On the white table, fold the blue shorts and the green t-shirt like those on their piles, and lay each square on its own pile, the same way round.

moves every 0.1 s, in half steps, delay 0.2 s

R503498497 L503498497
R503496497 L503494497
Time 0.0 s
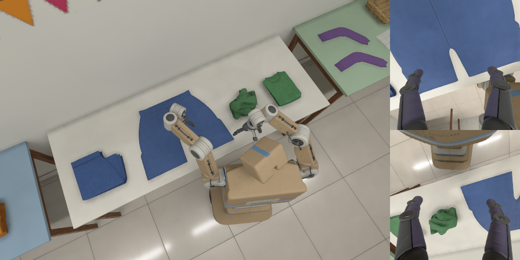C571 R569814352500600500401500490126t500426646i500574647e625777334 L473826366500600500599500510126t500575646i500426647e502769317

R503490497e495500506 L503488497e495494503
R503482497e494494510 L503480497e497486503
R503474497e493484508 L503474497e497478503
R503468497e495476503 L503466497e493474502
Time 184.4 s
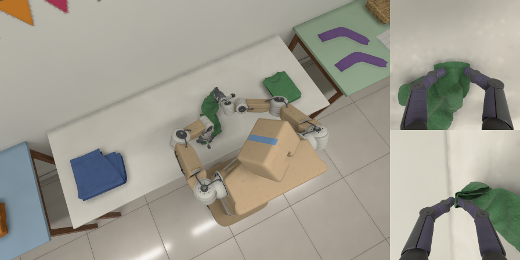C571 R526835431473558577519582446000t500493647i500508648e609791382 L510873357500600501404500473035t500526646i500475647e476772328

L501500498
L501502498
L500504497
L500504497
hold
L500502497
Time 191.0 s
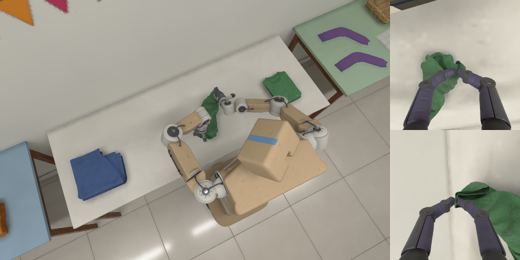C571 R526835431473557577519582446000t500493647i500508648e609791382 L503844361500600501404500473000t500510644i500494644e469752327

hold
hold
hold
hold
hold
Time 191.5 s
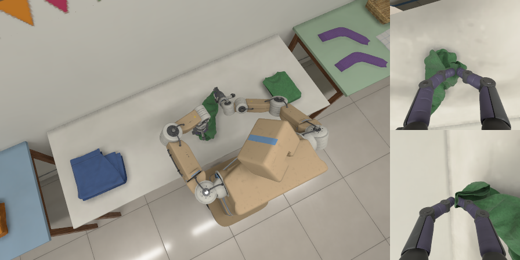C571 R526835431473558577519582446000t500493647i500508648e609791382 L502841361499600501404500473000t500510644i500494644e469747327

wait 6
Re492484506
Re485466514
Re478458516
R500496497e475456513
Re469452510
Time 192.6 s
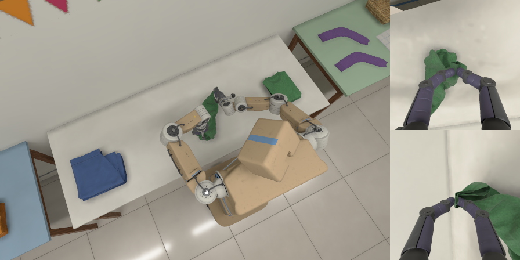C571 R526835431473557577519582446000t500493647i500508648e608788383 L502841361500600501404500473000t500510644i500494644e469747327

Re468452506
Re463448502
Re460448497
Re456444493
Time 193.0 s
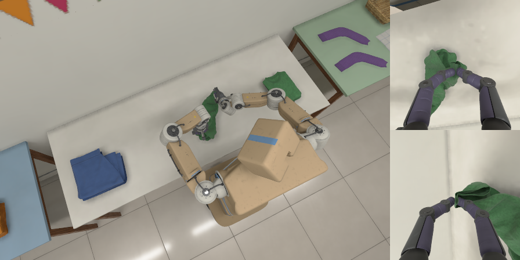C571 R526835430472557577519582446000t500493647i500508648e603778386 L502841361500600501404500473000t500510644i500494644e469747327

R507488498500500500500e469448496 L498486499503504500500
R517468502500498500500e501460508 L490466502509514502500
R521456503502496501500e521466519 L483452507514520505500
R523452504502494501500e528468519 L484448510516522506500
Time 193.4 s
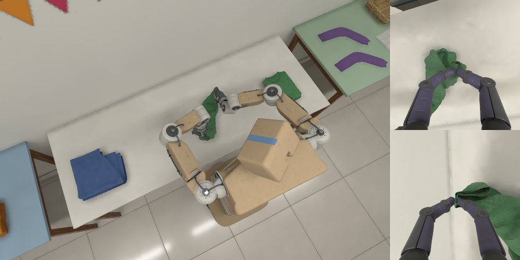C571 R527834431472557578520582447000t500493647i500508648e596766385 L501839362499600502403500475000t500510644i500494644e468747326

R523450504502494501500e532472521 L482448508516524506500
R523452501502494501500e532472518 L482448508514524505500
R523450501504494501500 L481446510516522506500
R521450503504494501500 L482448508516522506500
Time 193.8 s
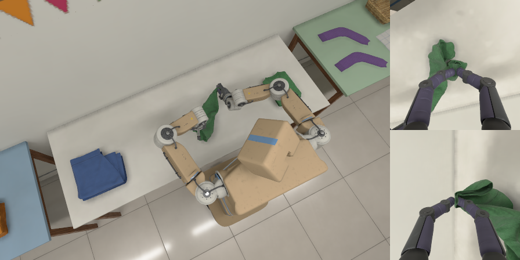C571 R531824432468555577521583449000t500493647i500508648e602759390 L497829364497599514400498492000t500510644i500494644e464739322

R523452504504494501500 L481448507516522506500
R523452501503494503500 L481446510516524506500
R523450501502494501500 L482448508514524505500
R521452503503496500500 L482450508514522505500
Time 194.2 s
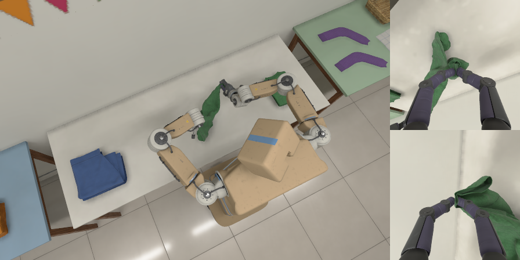C571 R536814433463553577523585453000t500493647i500508648e609753393 L492817367496596527401494509000t500510644i500494644e459732316

R523450504504496501500 L481448510517522505500
R524450503504494501500 L479448508517522505500
R523450501503494503500 L482446505515522508500
R526450501503494503500 L486444504514520515500
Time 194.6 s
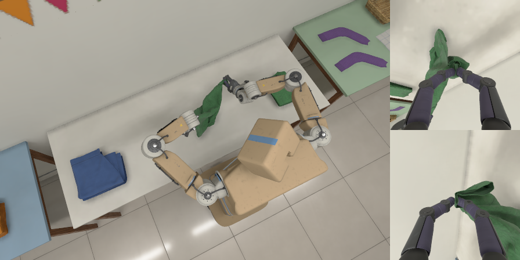C571 R540804434460551576524586455000t500493647i500508648e616747395 L488807369499592538404488524000t500510644i500494644e453728308

R528450501503496503500 L489448501513518519500
R528448501503496503500 L487446499513518519500e503470479
R527448500504496501500 L487446499513516519500
R527448500504496501500 L487448499513516519500
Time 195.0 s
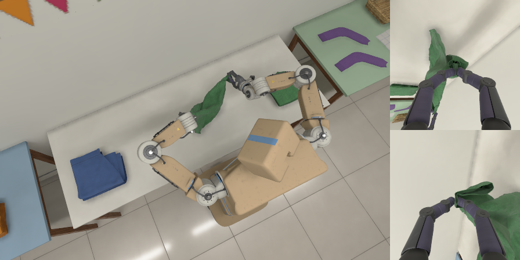C571 R545793435456548576524588458000t500493647i500508648e625741396 L484795371495588548410475537000t500510644i500494644e451723301

R527448500503496503500 L486446501513518519500
R528450501503494503500e542476495 L484446500513518519500
R527450503 L487446499513516519500
R528448501503496503500 L486446501513516519500
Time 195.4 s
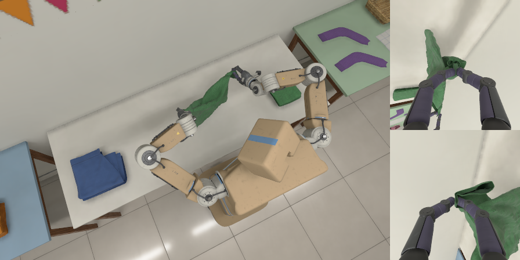C571 R551783435453545576524589461000t500493647i500508648e634736396 L481784371490582557420459545000t500510644i500494644e451718296

R527448500503494503500 L484446500513518519500
R528448501504494501500 L484446500513518519500
R526448501504496501500 L487446499513518519500
R527448503503496503500 L484446500513518519500
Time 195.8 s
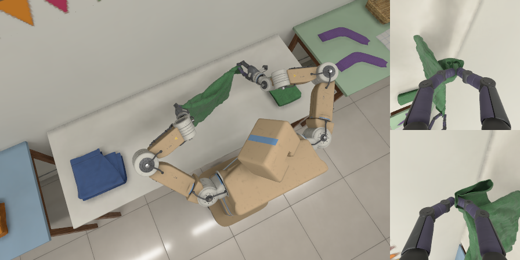C571 R557772436449543575524590464000t500493647i500508648e644731394 L477773372487574566434445550000t500510644i500494644e449715289

R524456500503496503500 L487456499512514516500e494496473
R513476498 L494476498
hold
hold
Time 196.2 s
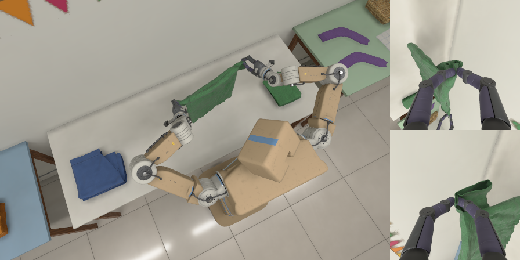C571 R561763437446540574524591467000t500493647i500508648e653729391 L474763372486567573447433552000t500510644i500494644e448714283

hold
hold
hold
hold
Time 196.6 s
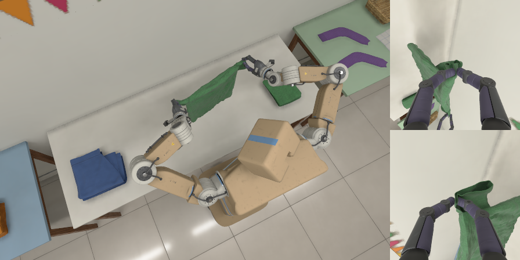C571 R561763437446541574524591467000t500493647i500508648e653729391 L474763373486567573447433552000t500510644i500494644e448713282

R503498497 L503498497
L503498497
hold
hold
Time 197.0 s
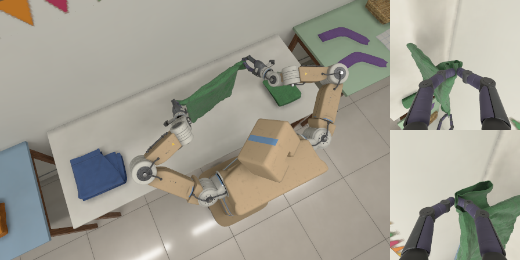C571 R561763437446540574524591467000t500493647i500508648e653729391 L474763372486567573447433551000t500510644i500494644e448713282

hold
hold
hold
hold
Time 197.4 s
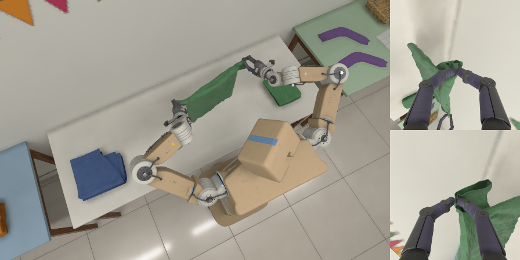C571 R562763437446540574524591467000t500493647i500508648e653729391 L474763372486567573447433551000t500510644i500494644e448713282

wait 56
R500516500495502496500 L497518503497500500500
R499538504491502495500 L494538510493500499500
R498548509490502494500 L491548516493500499500
R498546509488502492500 L491548516493500499500
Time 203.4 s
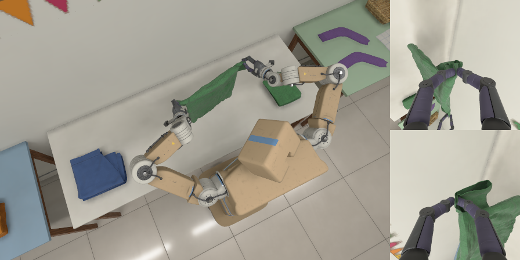C571 R561766437448543574525590465000t500493647i500508647e652729391 L474766373486568572447434553000t500510644i500494644e448714283

R499544507488502492500 L494546513493500499500
R500546506490502494500e483510507 L492546512493502499500
R500546506490502494500 L494548513493502499500
R499546507490502494500 L492548515493500499500
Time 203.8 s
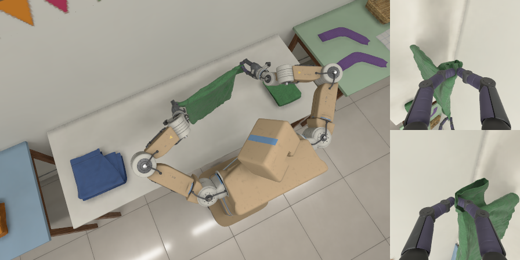C571 R561777439451552570529585457000t500493647i500508647e649733393 L472777377487572568446437557000t500510644i500494644e447719288

R499546507490502494500 L492546515493500499500
R500544503488502492500 L494544510493500499500
R510544485485502492500 L505542491490500496500e501512514
R521538468484502494500 L519538469488500495500
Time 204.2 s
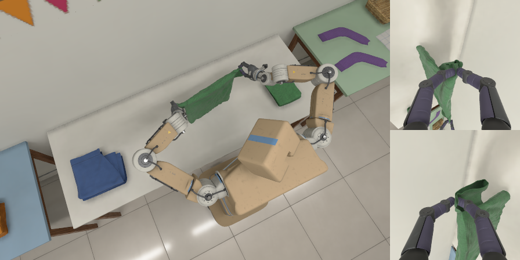C571 R561788441455560566533580450000t500493647i500508647e646736394 L470788380488576563446441561000t500510644i500494644e446724293

R526536459484502494500 L526538459487502494500
R524538457481502494500 L526538456485502492500
R523538459480502493500 L523538459485502492500
R524538460481502494500 L523538462484502494500
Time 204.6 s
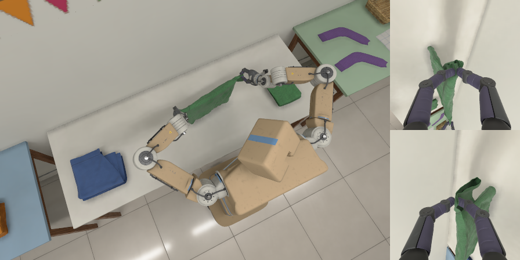C571 R565797435459569560536572440000t500493647i500508647e646738395 L473797375492582556444449566000t500510644i500494644e446726295

R522536463481502494500 L523536462487500494500
R523536465483502493500 L523536462488500495500
R520536465483502493500 L520536465488502495500
R520534465484502494500 L522536466488502495500
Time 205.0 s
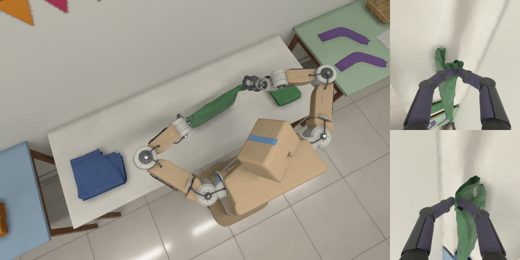C571 R569806427464579550538561430000t500493647i500508648e647739395 L478806366496588548442459571000t500510644i500494644e445729296

R522534466484500494500 L522536466488502495500
R522534466484500494500 L520536465488502495500e501510508
R520536465481502494500 L520536465487500494500
R519536466481502494500e499510502 L522534466488500492500
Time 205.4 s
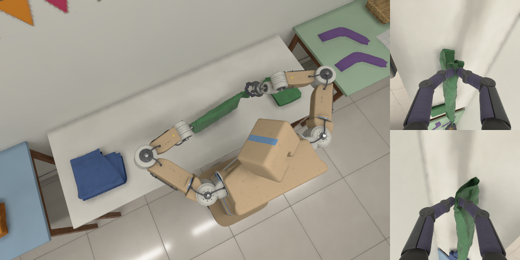C571 R574815419468586540540551423000t500493647i500508648e648742395 L483815359500592540442467575000t500510644i500494644e445732298

R521536468484500494500e503506500 L520536465490502494500
R521534468484500494500e502514501 L519536466490502496500
R521536468484502494500e497520503 L519538466488502495500
R519542466485502492500 L521540468488502495500
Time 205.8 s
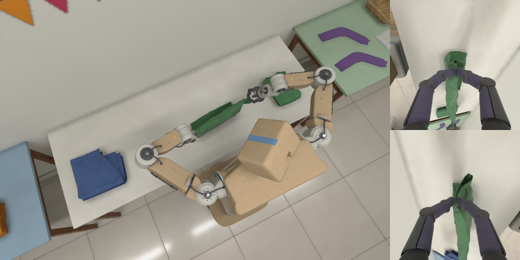C571 R578823412472591529541539417000t500493647i500508648e649744395 L487823352504595532441476577000t500510644i500494644e445735299

R519544466488500492500 L519544466490500496500
R521542468488500492500 L519542466491500498500
R519542469487502494500 L521542468490502496500
R518542468487502494500 L521542468490502496500
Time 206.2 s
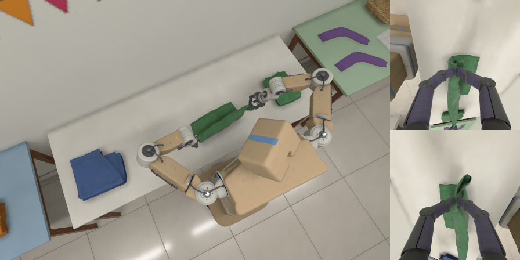C571 R582833405477595520542528414000t500493647i500508648e648748396 L491833345507597524441484579000t500510644i500494644e445740302

R519542466487500494500 L519542466491500495500
R518542468487500494500 L518542468491500495500t500481490
R518542468488502492500 L518544468490500496500
R518538471488502492500 L518540471491502498500
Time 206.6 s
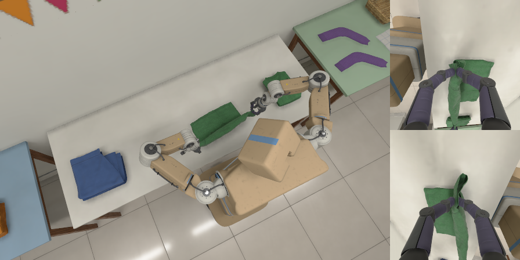C571 R587843398482598510542517411000t500493647i500508648e648754396 L496843338511598517441492581000t500510644i500493644e446747305

R513524479 L513522479
L505506491498500499500
hold
hold
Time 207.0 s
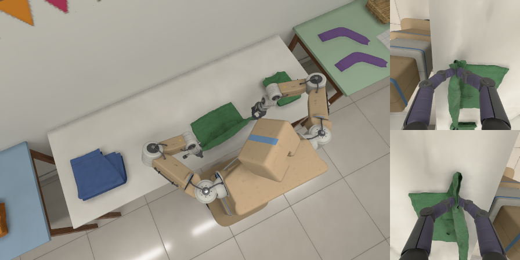C571 R590850393486599504542509410000t500493647i500508648e647759396 L499850333512599512442497581000t500510644i500493644e447754307

hold
hold
R500496500 L500496500
hold
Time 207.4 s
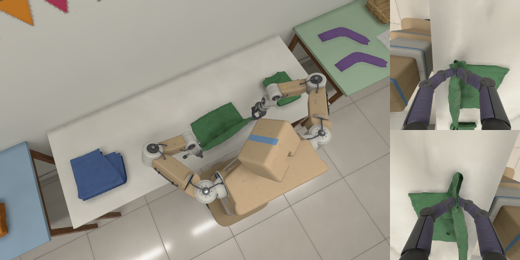C571 R590850394486599504542509410000t500493647i500508648e647759396 L499850333512599512442497581000t500510644i500493644e447754307

R498498499 L498496499
L498498499
hold
R501496498
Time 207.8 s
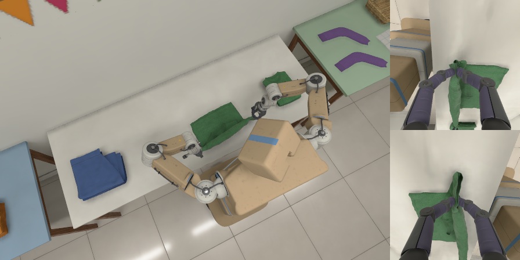C571 R589850394486599504542509410000t500493647i500508648e647759396 L498850333512599512442497581000t500510644i500493644e447754306

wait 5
R502520491 L505520494
R506542487 L506542490
R508550485 L508550488e508536507
R508544485t500527484i500462475e496522499 L508546488
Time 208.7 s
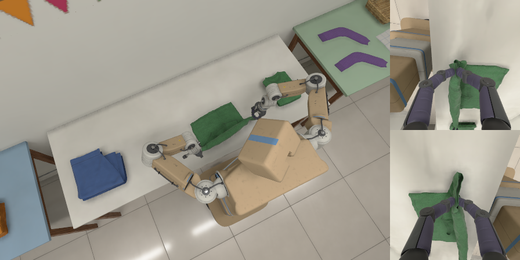C571 R590852393486599504542509410000t500493647i500508648e647760396 L499852333512599512442497581000t500510644i500493644e447756307

R505526488t500516490i500474484e493514499 L507528492t500489494i500518490
R501506496t500495497i500499496e497504500 Lt500506500i500496499
Rt500481499i500517499 L500498497t500517502i500481502
Rt500478500i500522500 Lt500520503i500477503
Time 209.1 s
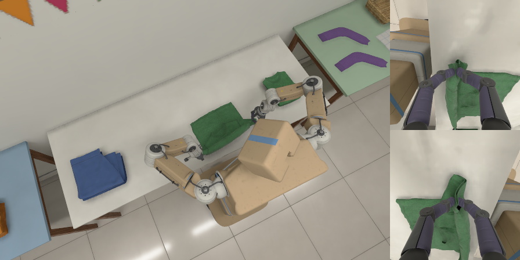C571 R591861391487599504542509410000t500493647i500508648e647765395 L500861331512599512442497581000t500510644i500493644e448762308

Rt500481500i500522501 Lt500516502i500479503
Rt500492500i500511500 Lt500506500i500490501
Rt500499500i500503500 Lt500501500i500497500
Lt500499500
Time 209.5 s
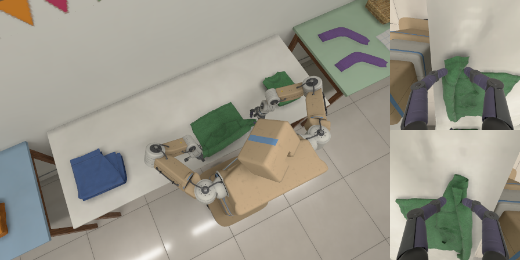C571 R591861391486599504542509410036t500472646i500525647e647765395 L500861331512599512442497581037t500528646i500475646e448763307

hold
hold
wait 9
R497480503501490498500 L499480504502508504500
R495462506504480498500 L496462510502518510500
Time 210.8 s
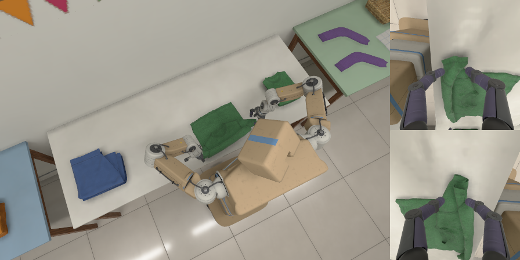C571 R591861391486599504542509410040t500471646i500528646e647765395 L500861331512599512442497581041t500529646i500472646e448763307

R493454508504476498500 L497456513504522511500
R495456509504476498500 L498456514504522511500
R494456510504476498500 L497456513504522511500
R494458510505476497500 L497458513504522511500
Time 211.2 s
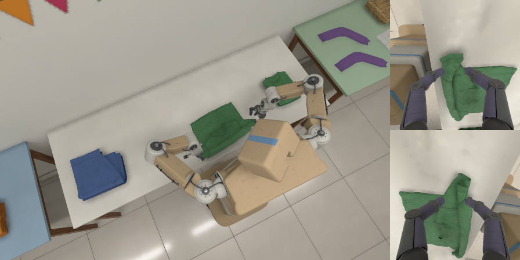C571 R590855392487599504552511416040t500471646i500528646e646761396 L499855333508599512451493587041t500529646i500472646e450757310

R485472511508476497500 L499474523504526511500
R474488512511474496500 L499490531502530513500
R470498513510472495500 L498498536502530513500
R471498515510472495500 L497498537502530513500
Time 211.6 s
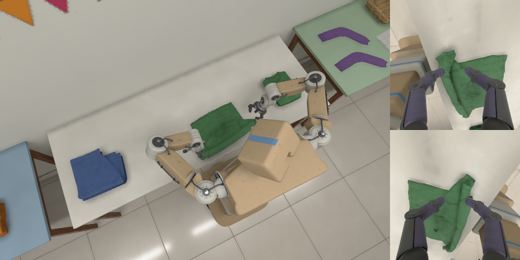C571 R588848395487599506567513427040t500471646i500528646e644755397 L498848337503599514468487594041t500529646i500472646e453750314

R471496515512472495500 L498496536504530511500
R472496513512472495500 L498496536505530512500
R471498512511472496500 L498498536505532512500e524492521
R472498513511472496500 L498498536502532513500
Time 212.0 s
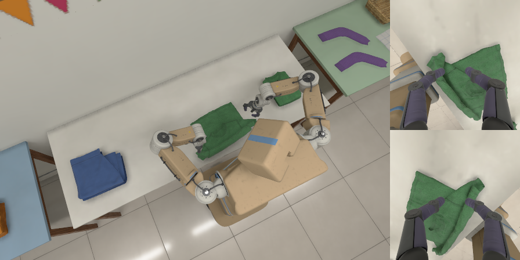C571 R581848399489599512581515444040t500471646i500528646e636755398 L498848346497599516491484598041t500529646i500472646e458749319

R472498513511472496500 L498496536504530511500
R472498513511472496500 L498498536505530512500
R472496513511472496500 L496498534505530512500
R472496513511474496500 L496498534504530511500
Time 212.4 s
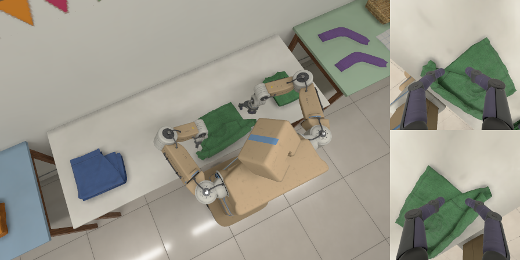C571 R575848402490598517592516464040t500471646i500528646e629754397 L497848354493598519516483597041t500529646i500472646e463747323

R472496513511474496500 L498496536504530511500
R471496515512472495500 L498496536505532512500
R472498513512472495500 L499498534505530512500
R472500513511472496500 L498500536502530513500
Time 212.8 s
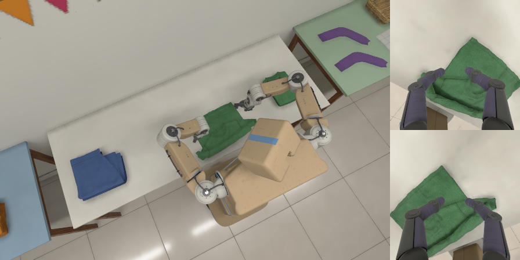C571 R569848406488597523598515485040t500471646i500528646e623753397 L496848362489597523540483590041t500529646i500472646e467747326

R474510514511472496500 L499508531502528513500
R475520516512474495500 L500520530504528514500
R477524517512474495500 L499526528502526515500
R476524519512474495500 L500524530501526514500e519532512
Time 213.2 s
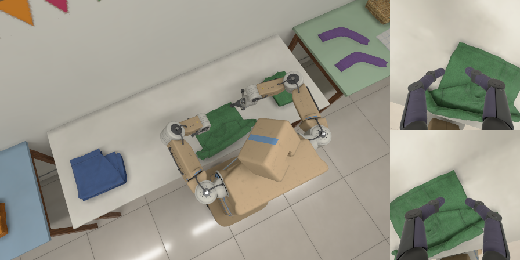C571 R563849410486595528599512507040t500471646i500528646e618753396 L495849371486595528560486579041t500529646i500472646e471747328

R477526517512474495500 L500526530501526514500e516536509
R475526516512474495500 L499524528502526515500e517538507
R476524519512472495500 L499524528502526515500e520538507
R478524516512474495500 L499524526504524514500e513534503
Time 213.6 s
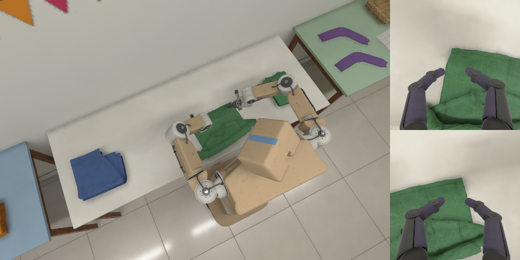C571 R557855414485593533596506527040t500471646i500528646e612757394 L495855378481593532576493565041t500529646i500472646e476753331

R486514509508484497500 L500514516503516508500e507522501
Le503512500
hold
L500498497500500500500
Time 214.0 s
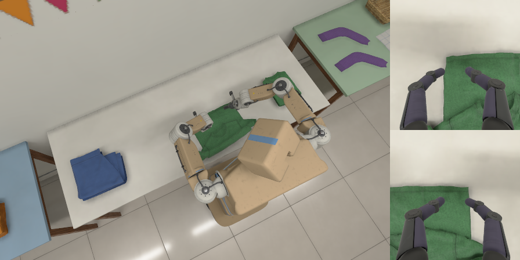C571 R553860418482591538590500543040t500471646i500528646e607761392 L495860383478590537586500551041t500529646i500472646e478759332

L501498498
hold
hold
L500496497
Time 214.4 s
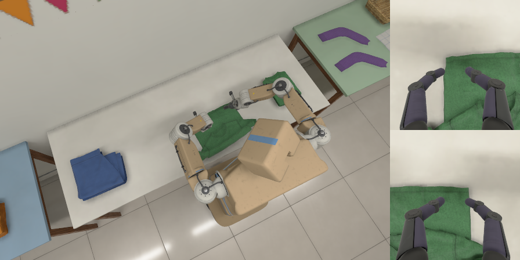C571 R553860418482591538590500543040t500471646i500528646e608761392 L495860383478590537586500551041t500529646i500472646e478760332

hold
R501498496 L501496496
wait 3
R500512506t500502500i500497500 L497514503t500498500i500503500
R499528513t500506499i500491498 L496530510t500494499i500509498
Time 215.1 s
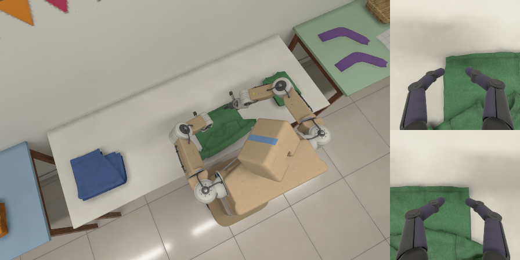C571 R553860418482591538590500543040t500471646i500528646e608761392 L495860383478590537586500551041t500529646i500472646e478760332

R498536514t500503499i500497499 L498538514t500497499i500504499e514540499
R497534516t500499500i500501500e497540492 L499536513t500501500i500499500e512546495
R497536513 L498536511e514542496
R499534513502500501500t500498501i500503501 L496534510500500500500e520536499
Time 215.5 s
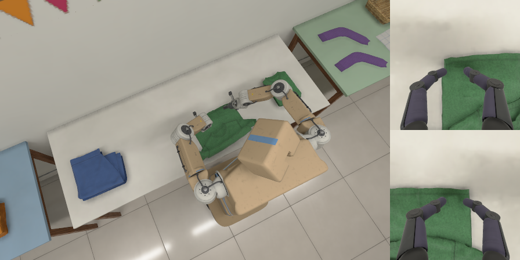C571 R552866420482591538590500543031t500475645i500523645e606765391 L494866385478591536586500551031t500525645i500477645e480765332

R499516507 L500518506
R502504501 L500504500
hold
hold
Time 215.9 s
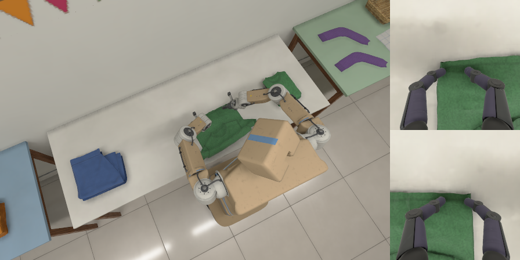C571 R552873423482591538590500543037t500472646i500526646e605772389 L494873388478591536586500551037t500527646i500474646e483772331

hold
R501498498 L500498497
R500500500 L498500499
R498502499 L500502500
R498502499 L500502500
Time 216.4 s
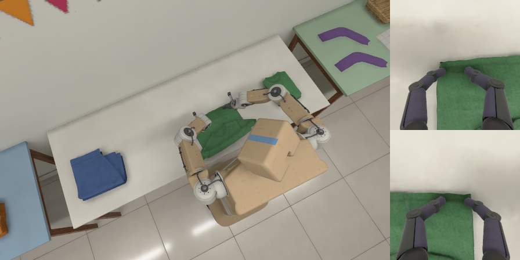C571 R552873423482591538590500543037t500473646i500527646e605772389 L494873388478591536586500551037t500528646i500473646e483772331

hold
R501500498 L500502497
R500502500
L498502499i500499501
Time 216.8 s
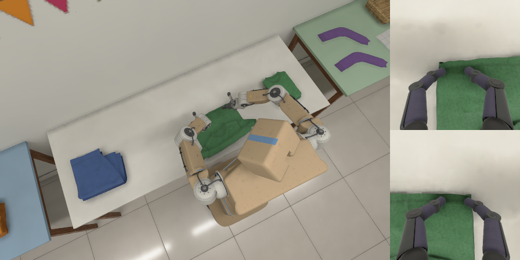C571 R551874424482591538590500543037t500473646i500527646e605773389 L493874389478591536586500551037t500528646i500473646e484772331

R501502498i500501501 L500504500
Lt500500501
R501504498 L500502497
hold
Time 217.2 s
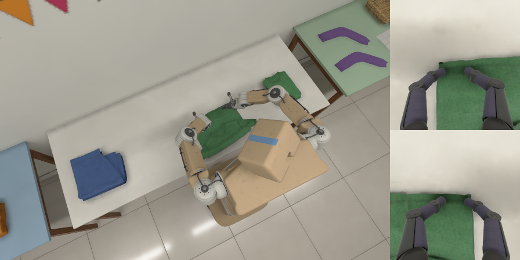C571 R551874424481590538590500543037t500473646i500526646e604773388 L493874389478590537586500551037t500527646i500473646e484773331

Rt500499500i500502501
R501502498
Lt500501500
Lt500502500
Li500499501
Ri500503501 L501502496
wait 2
Rt500504500i500497501 Lt500496500i500504500
Rt500508498i500488497 Lt500492498i500513497
Rt500518494i500474491 Lt500482494i500526490
